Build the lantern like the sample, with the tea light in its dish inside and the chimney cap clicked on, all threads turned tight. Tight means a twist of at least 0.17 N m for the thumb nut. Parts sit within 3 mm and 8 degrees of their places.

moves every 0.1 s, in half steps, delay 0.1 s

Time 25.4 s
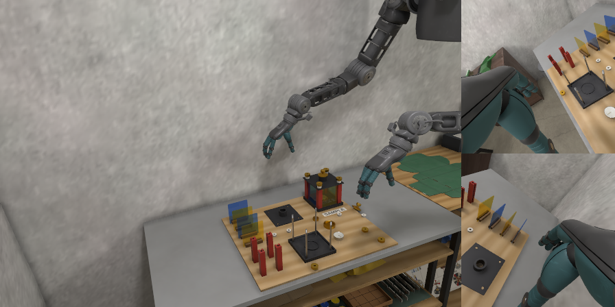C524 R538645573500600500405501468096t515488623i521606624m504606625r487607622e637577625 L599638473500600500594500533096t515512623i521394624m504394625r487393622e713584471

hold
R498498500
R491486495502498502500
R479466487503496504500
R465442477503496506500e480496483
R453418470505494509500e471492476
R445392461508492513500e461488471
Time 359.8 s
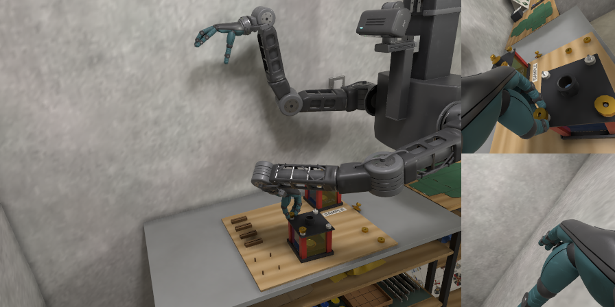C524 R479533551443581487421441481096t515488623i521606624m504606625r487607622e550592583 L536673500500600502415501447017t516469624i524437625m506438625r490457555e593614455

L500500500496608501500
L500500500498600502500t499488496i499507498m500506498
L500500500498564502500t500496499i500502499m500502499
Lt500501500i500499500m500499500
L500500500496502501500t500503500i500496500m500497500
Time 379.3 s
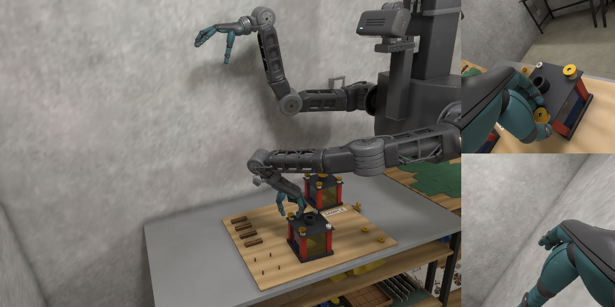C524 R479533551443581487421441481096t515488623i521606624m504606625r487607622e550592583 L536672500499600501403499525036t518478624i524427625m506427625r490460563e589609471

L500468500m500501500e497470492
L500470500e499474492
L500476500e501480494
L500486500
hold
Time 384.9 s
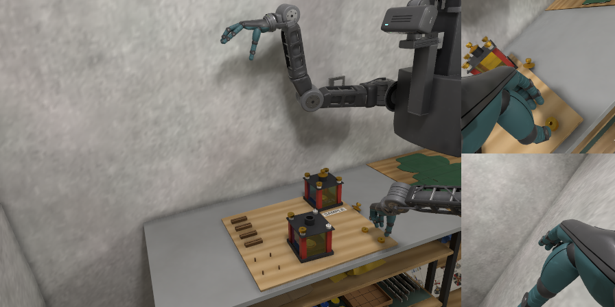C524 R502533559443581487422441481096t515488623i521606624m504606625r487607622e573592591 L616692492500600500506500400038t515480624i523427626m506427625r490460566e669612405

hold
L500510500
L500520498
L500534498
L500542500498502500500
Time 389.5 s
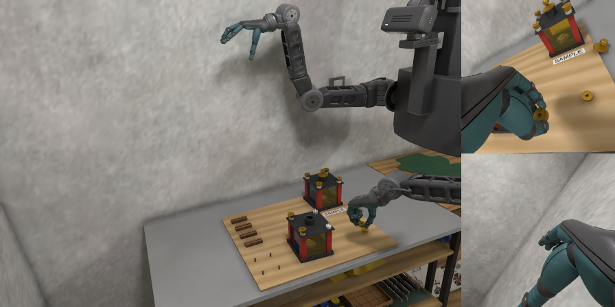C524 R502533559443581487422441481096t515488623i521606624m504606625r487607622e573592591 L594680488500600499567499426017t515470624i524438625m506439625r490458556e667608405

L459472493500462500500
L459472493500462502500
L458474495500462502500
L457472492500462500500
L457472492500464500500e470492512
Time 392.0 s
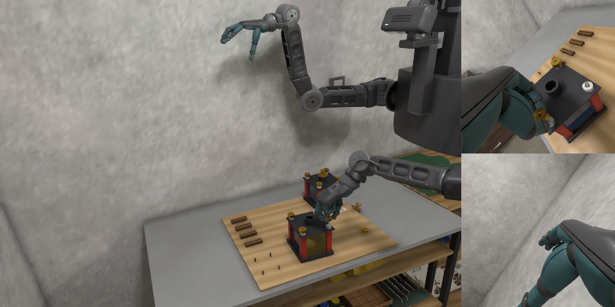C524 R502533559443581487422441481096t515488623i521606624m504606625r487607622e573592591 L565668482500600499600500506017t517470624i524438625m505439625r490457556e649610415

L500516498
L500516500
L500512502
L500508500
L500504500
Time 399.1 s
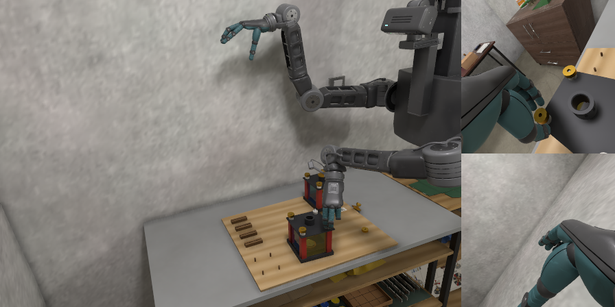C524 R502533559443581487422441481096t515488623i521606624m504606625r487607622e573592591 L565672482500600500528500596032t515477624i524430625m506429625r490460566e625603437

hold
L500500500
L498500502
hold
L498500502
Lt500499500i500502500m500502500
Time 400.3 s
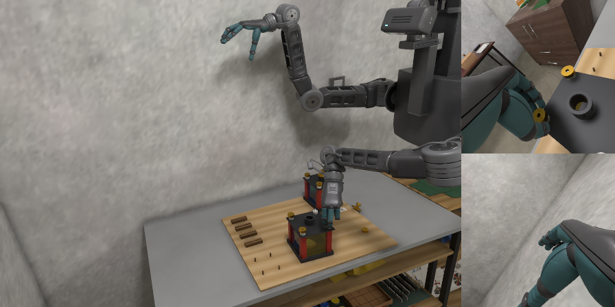C524 R502533559443581487422441481096t515488623i521606624m504606625r487607622e573592591 L565672483501600500528500596022t515473624i524436625m506435626r490460566e625603437

Lt500501500i500501499m500502499
Lt501494498i499503498m500505498r500500499
Lt501491498i499505498m500507498r500500497
L502500502500502500500t501493498i499504499m500505498
L502500502500532500500t500493498i499505499m499505498r500500497
L500500500500574500500t500491498i499506499m499506498r500500497
L502500498502600500500t500491498i499507498m500507498e549466434
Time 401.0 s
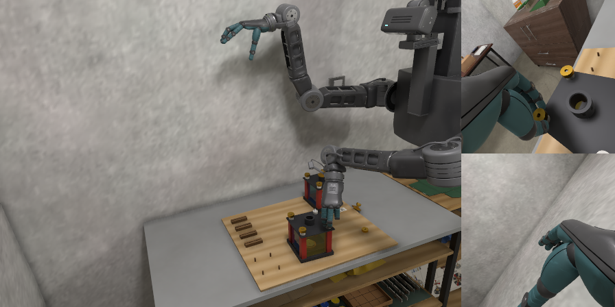C524 R502532559443581487422441481096t515488623i521606624m504606625r487607622e573592591 L565672483501600500536500593018t516470623i523437625m506436625r490460563e626602436

L502500498502606500500r500500497
L502500498500608500500t499489497m500507498r500499497
L502500498500610500500t499486496i499506498m500507497e567482438
L502500496502604500500t499485495i499507498r500499498
L501500496502596500500m500508497r500499498e547470464
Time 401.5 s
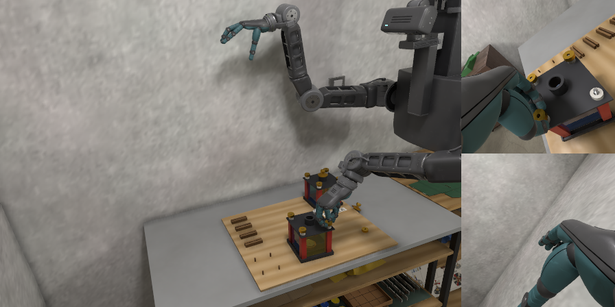C524 R502533559443581487422441481096t515488623i521606624m504606625r487607622e573592591 L565672483501600499597499526017t516470624i523439625m506437625r490459558e641596419

L501502496502586500500t499486496
L499500496502572500500r500499499e515466492
L499500496502560500500
L497500496500554500500
L497500494500552500500
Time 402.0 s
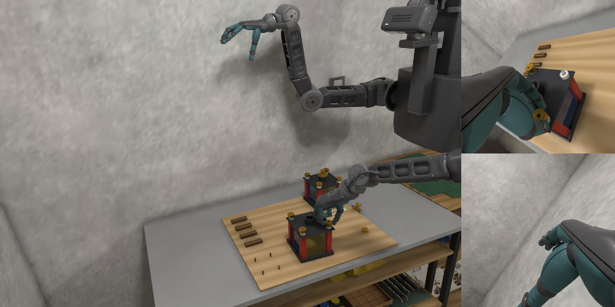C524 R502533559443581487421441481096t515488623i521606624m504606625r487607622e572592591 L565672483500600500589500455017t516470624i524439625m506437625r490458556e648589415

L497500496500552500500
L495500495500554498500e494534501
L495500495500556498500
L495500495502562500500t497486496r500499499
L495500495502572500500e478546517
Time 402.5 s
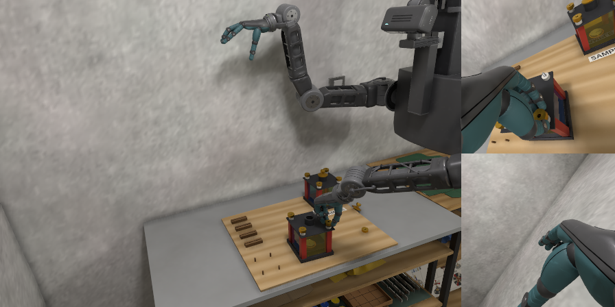C524 R502533559443581487421441481096t515488623i521606624m504606625r487607622e572592591 L565672483501600500557499418017t517470624i524439625m506437625r490458556e647594415

L494500497500584500500
L494500497500594500500
L494502499500602498500e431526568
L494502499500608498500
L494500501500610500500t496486495e430508588
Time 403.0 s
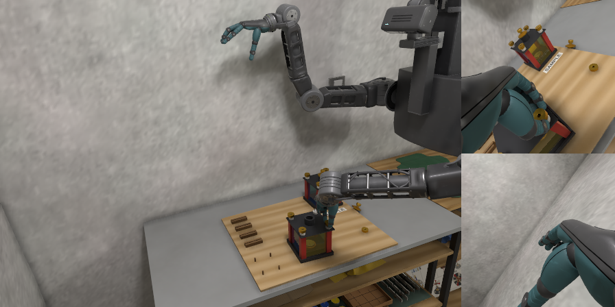C524 R502533559443581487421441481096t515488623i521606624m504606625r487607622e572592591 L565673482500600500484500401017t517470624i524439625m506437625r490457555e636604424

L496500501500610500500
L496500503500610498500e443496596
L496500503500608498500
L495500505500608500500
L497500506500610500500e472484563
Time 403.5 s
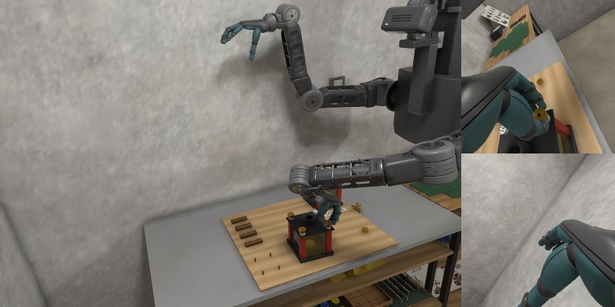C524 R502533559443581487422441481096t515488623i521606624m504606625r487607622e572592591 L565673482500600501409501459017t516469623i524439625m507436625r490457555e620604446

L497500506498606500500t497490497i499506498m500507497
L499500506498570500500t499496499i500502499m500503499
L499500506t500501500i500499500m500499500
L499500504500502498500t500503500i500497500m500497500
L499500504500492498500t500505500i500495500m500495500
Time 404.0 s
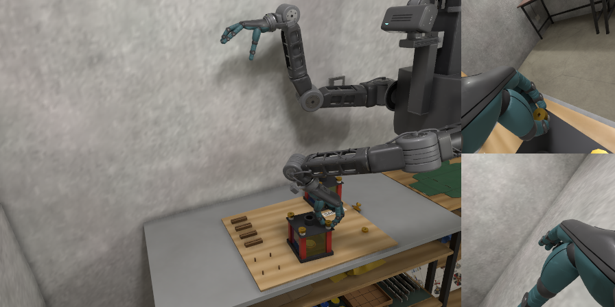C524 R502533559443581487422441481096t515488623i521606624m504606625r487607622e572592591 L565673482500600500404500527019t516470624i524437625m507435625r490457555e616601455

L499500504500458500500t499507501i499492500m500494500r500502504
L500500502498418502500t499504501i499493500m500496500r500501505e509510477
L501500496498396500500i499496500r500501506
L501500496500392500500i500499500r500501506
L500500498502392500500i500501500m500501500r500501505e541510421
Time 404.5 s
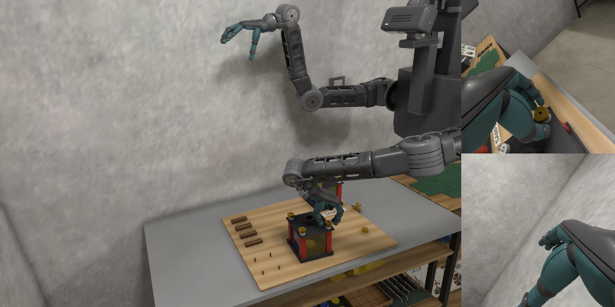C524 R502533559443581487422441481096t515488623i521606624m504606625r487607622e572592591 L564673483500600499402500479033t515476624i524428625m507429625r490458560e618604451

L500500498500392500500r500501504
L500500498500392500500i500501500e558498411
L502500498502392500500
L502500498502394500500e572486414
L502500498500394500500
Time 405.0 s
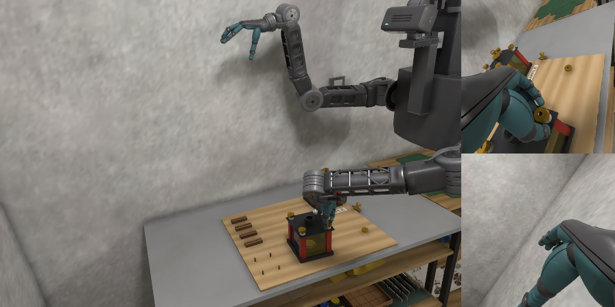C524 R502532559443581487422441481096t515488623i521606624m504606625r487607622e572592591 L564673482501600499463500407032t515476625i524429625m507430625r490460566e631605429

L502498500500396502500e565470438
L502498502502400502500e553452452
L504500501502416502500
L502500500502434500500e515444490
L500500500500446500500
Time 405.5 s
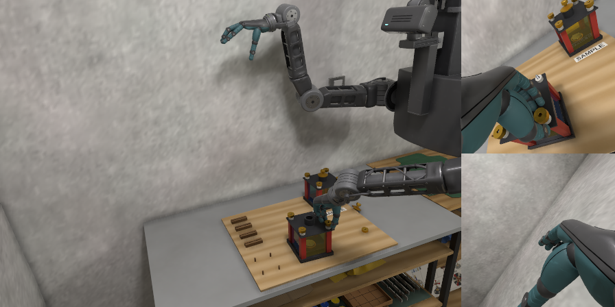C524 R502533559443581487421441481096t515488623i521606624m504606625r487607622e572592591 L565673482501600500549499413032t515476625i524430625m507430625r490460566e646595416

L500500500500450500500
L502500500500450500500e499458508
L502500502500450500500e499480504
L502500502500450500500
L500500502500448500500
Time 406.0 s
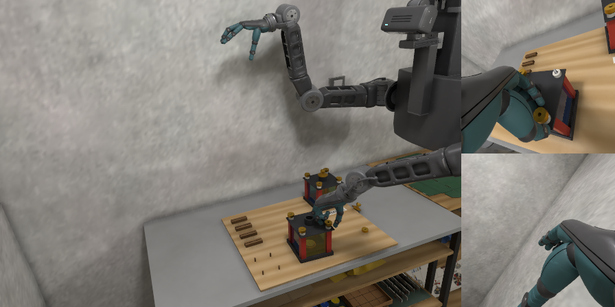C524 R502533559443581487421441481096t515488623i521606624m504606625r487607622e572592591 L565673482501600500583499445032t515476625i524430625m507430625r490460566e646584417

L500502500500442500500
L500500500500428500500e487520506
L500498502500414500500
L498498504500402500500e455516535
L498500502498394500500
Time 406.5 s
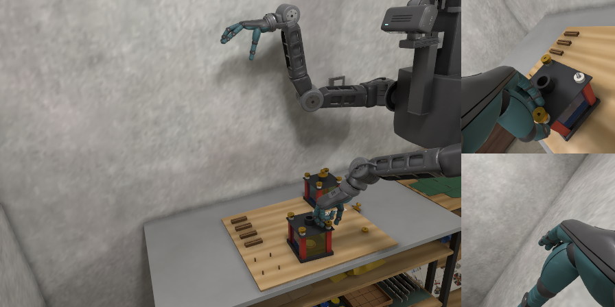C524 R502533559443581487421441481096t515488623i521606624m504606625r487607622e572592591 L565673482501600500600499501032t515476625i524430625m507430625r490460566e643588418

L498500502498392500500e435514562
L498500502498392500500
L498500502498392500500
L500500502498396500500e449532568
L502500502498430500500
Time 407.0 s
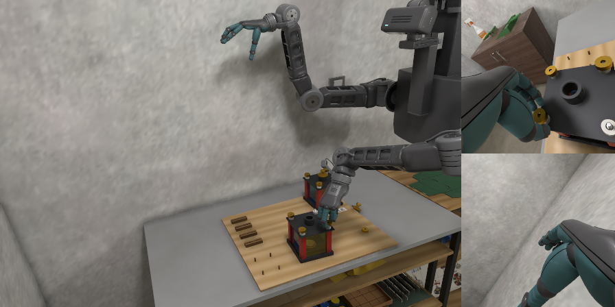C524 R502533559443581487422441481096t515488623i521606624m504606625r487607622e573592591 L565672483500600500557500582032t515476625i524430625m507430625r490460566e628594433

hold
hold
L502502500500500498500
L500500502
hold
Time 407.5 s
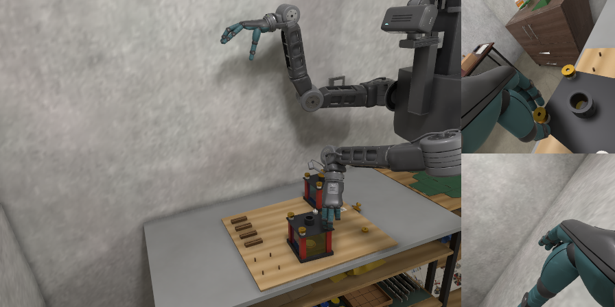C524 R502533559443581487421441481096t515488623i521606624m504606625r487607622e572592591 L565673483500600500529500596032t515476625i524430625m507430625r490460566e624597439

hold
L498500498
hold
L498500498
Lt500495500i500505500m500505500
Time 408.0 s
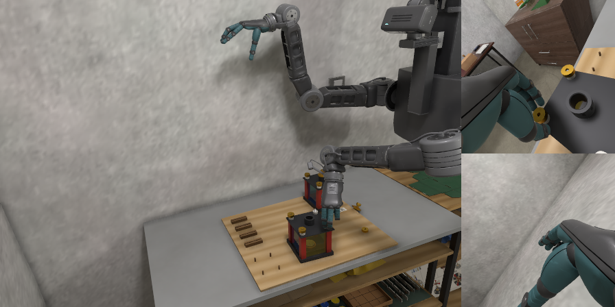C524 R502533559443581487422441481096t515488623i521606624m504606625r487607622e572592591 L565672483501600500529500596032t515476625i524430625m507430625r490460566e624597439

hold
Lt500495500i500505500m500506500
Lt500495500i500505500m500506500
Lt500495500i500505500m500501500
Lt500500499i500505500
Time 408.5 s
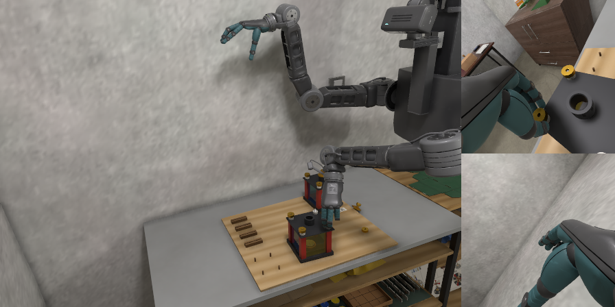C524 R502533559443581487422441481096t515488623i521606624m504606625r487607622e572592591 L565672482501600500529500596021t515471625i524435626m507435626r490460566e624597439

Lt500496499i500502500m499504499
Lt501490497i499504498m499508497r500500498
L500502500500504500500t501486497i499505498m499509497r500500497
L500502500500540500500t501487496i499505498
L500500500500580500500r500500497e535468450
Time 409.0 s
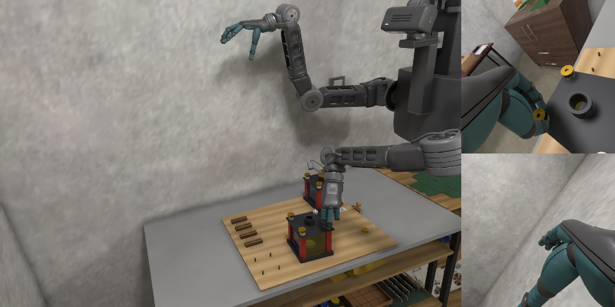C524 R502533559443581487422441481096t515488623i521606624m504606625r487607622e572592591 L564673483501600500532500595017t515469624i524438625m506436626r490459564e624597438

L502500498502602500500r500500497
L502500496502608500500t499487496e559474431
L500500498502610500500t499485496i499506498m500508497r500500497
L501500496500608500500t499483495m500509497e564482440
L501500496500602500500t499482494i499507498r500499497
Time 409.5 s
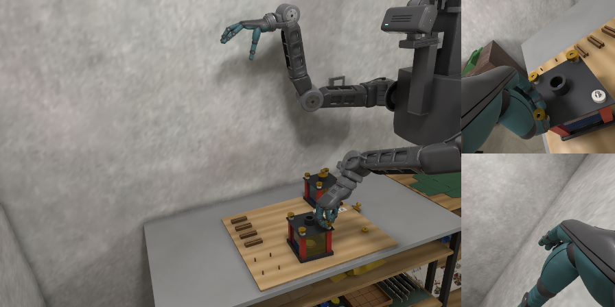C524 R502533559443581487422441481096t515488623i521606624m504606625r487607622e572592591 L565673483501600500595499531017t517470624i524439625m506437626r490459560e637590423

L499500496502596500500t498483494m500509496e540472471
L499500496502582498500r500499498e524460487
L497500496502564500500
L497500496502552500500
L497500496500548500500t497483495r500499499
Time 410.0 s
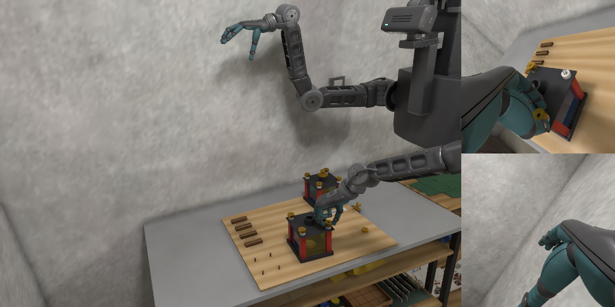C524 R502533559443581487421441481096t515488623i521606624m504606625r487607622e572592591 L565673483501600500591499458016t517469624i524439625m506437625r490458557e645583417

L495500495500546500500
L495500495500548500500e506546487
L495500495500552500500
L495500495500554500500
L494500497502556498500
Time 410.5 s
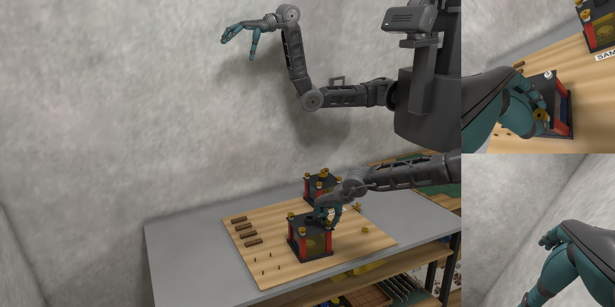C524 R502533559443581487421441481096t515488623i521606624m504606625r487607622e572592591 L565673482501600499564499423017t516470624i524439625m506437625r490457556e646589416

L494500497502570498500
L494500497502586500500e460546531
L494500499502598500500
L494498499500604498500
L496498501500608498500e427520579
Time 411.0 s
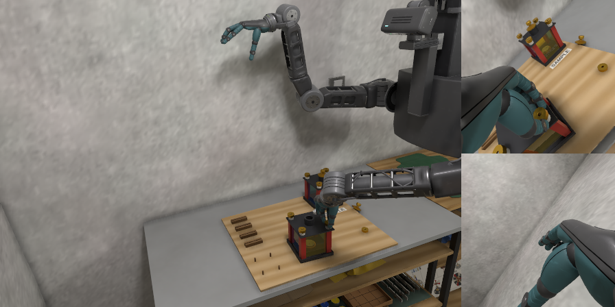C524 R502533559443581487421441481096t515488623i521606624m504606625r487607622e573592591 L565673482500600500496500400016t516469624i524437625m506438625r490457556e640601421

L496498501500608498500
L496498501500608498500t497484494i498509497m501508497e433504594
L496498501500610500500
L498498502500610500500e450494588
L498498502498610498500
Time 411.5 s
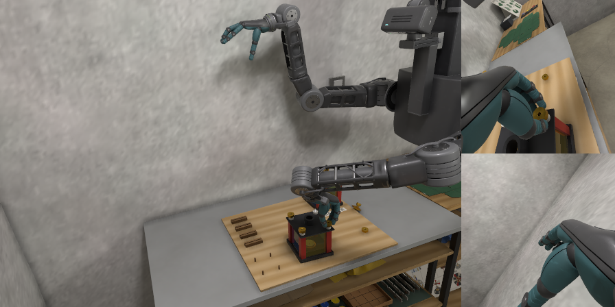C524 R502533559443581487421441481096t515488623i521606624m504606625r487607622e573592591 L565673482500600500415500448017t514468624i524437625m507436626r490457556e623605442

L498498502498610498500e471484567
L498498504500608500500t500486496i498508497m499509497
L498498502500576500500t500494499i499504499m500504499
L498496502498534500500t500501500i500499500m500499500
L500498502498506500500t500502500i500497500m500497500
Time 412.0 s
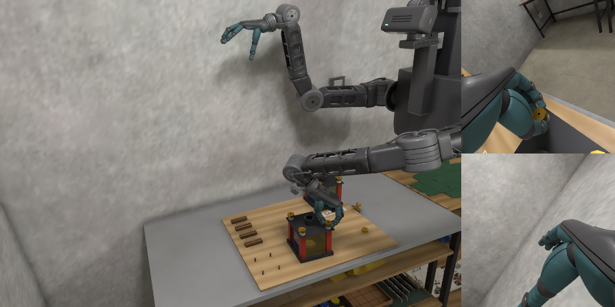C524 R502533559443581487421441481096t515488623i521606624m504606625r487607622e573592591 L564673482500600500404500527018t513469624i524437625m507436626r490457556e616601455

L500498502498496500500t500504500i500495500m500496500
L500500500500466500500t501507500i500494500m500494499r500501503
L500500500500426500500i500495500m500496499r500501505e506512483
L500500498500400500500t502504500r500501505
L498500498500392500500r500501506e525508445
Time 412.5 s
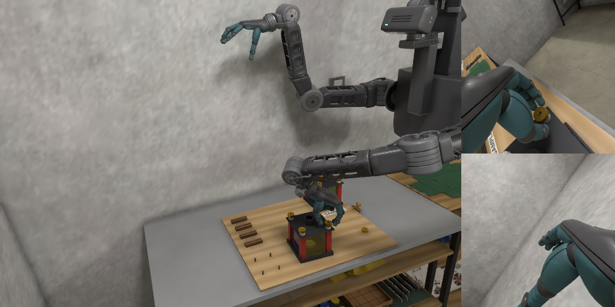C524 R502533559443581487422441481096t515488623i521606624m504606625r487607622e573592591 L564673482500600499400500493032t514476624i524430625m507429625r490458559e617603454

L500502498500392500500r500501505
L500500500500392500500r500501504
L502500498500392500500e558502407
L502500498502392500500
L502498498502392502500r500500501e568486412
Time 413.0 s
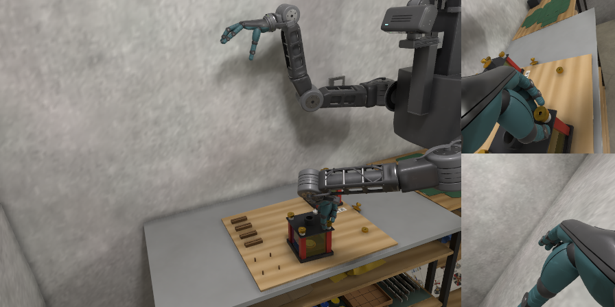C524 R502533559443581487422441481096t515488623i521606624m504606625r487607622e572592591 L564673482501600499450499413033t515477624i524429625m507429625r490460565e627605435

L502498500500392502500
L502498500500398502500
L502500502502404502500e553464452
Re500500502 L502500502502416502500e538446469
L502500500502432500500e518438488
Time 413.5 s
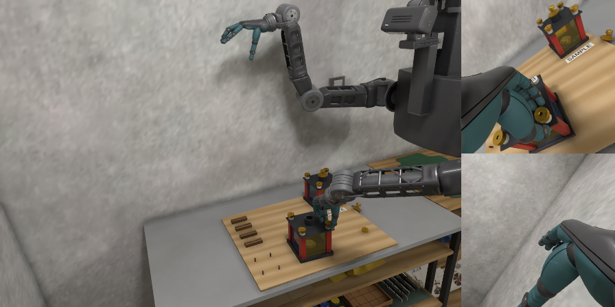C524 R502532559443581487422441481096t515488623i521606624m504606625r487607622e573592591 L564673482501600499539499408033t515477624i524429625m507429625r490460566e643599417

L502500500500444500500
L500498500500448500500
L502500502500450500500
L502500502500452500500e494456513
L502500502500452500500e502492500
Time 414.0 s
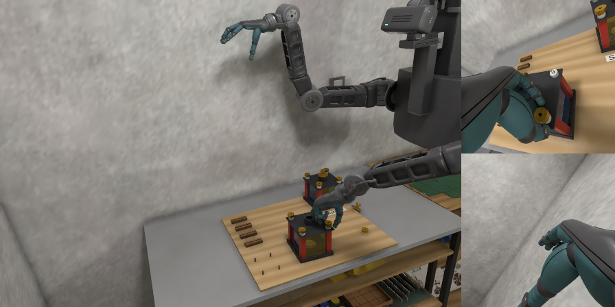C524 R502533559443581487422441481096t515488623i521606624m504606625r487607622e572592591 L565673482501600499578499438033t515477624i524429625m507429625r490460566e645583418

L502500502500452500500e507524489
L500500500500452500500
L498500500500446500500
L498500500500428502500
L500498502500414502500e474524517
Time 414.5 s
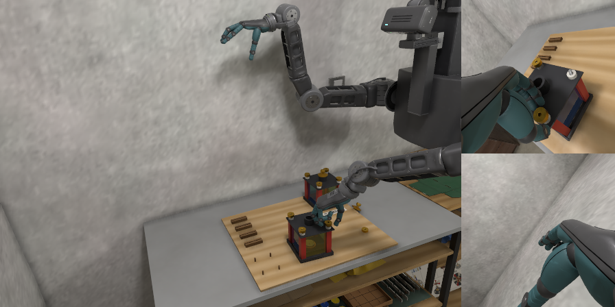C524 R502533559443581487422441481096t515488623i521606624m504606625r487607622e572592591 L565673482501600500598499480033t515477624i524429625m507429625r490460566e645585417

L500498502500404502500
L498500502498396500500e438514555
L498500502498392500500
L498500504498392500500e434518572
L500502502500390500500
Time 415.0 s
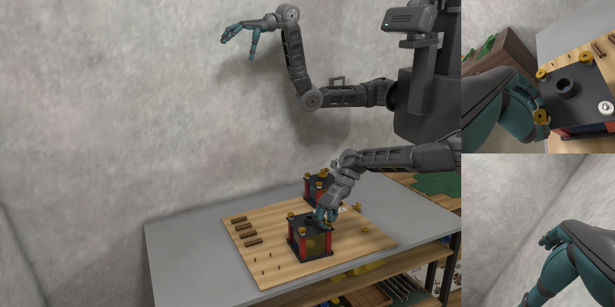C524 R502533559443581487422441481096t515488623i521606624m504606625r487607622e572592591 L564672482500600500577500564033t515477624i524429625m507429625r490460566e634591426

L500500502498398500500
L502500502498434498500
Le488504519
hold
hold
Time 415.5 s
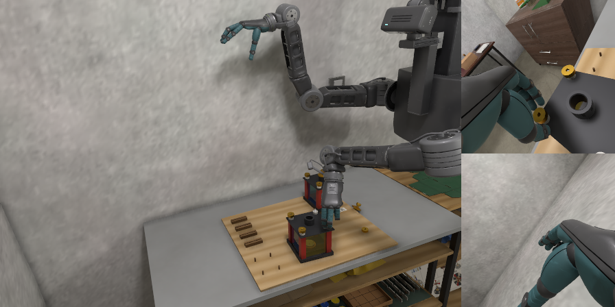C524 R502533559443581487422441481096t515488623i521606624m504606625r487607622e572592591 L565672483501600500528500596033t515477624i524429625m507429625r490460566e624597439

L500502500500500500500
Lt500496500i500505500m499504500
L500500498
Lt500496500i500505500m500504500
Lt500496500i500505500m500504500
